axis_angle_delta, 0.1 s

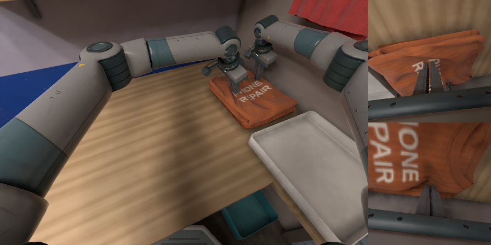R 840 -376 863, 17 -25 -95, 90 42 5, 4. L 689 -223 903, 25 -38 -89, 90 43 7, 5. Base. Head 0 50. Camera 133 -1 1350, 64 0 -77, 0 -100 0

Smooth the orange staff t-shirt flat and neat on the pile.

right position: 0.4 -0.8 -0.2; rotation: -0.71 -0.70 0.00 1.3; gripper: 0.7
left position: 0.0 0.0 0.0; gripper: 0.7
base: 0.0 0.0 0.0
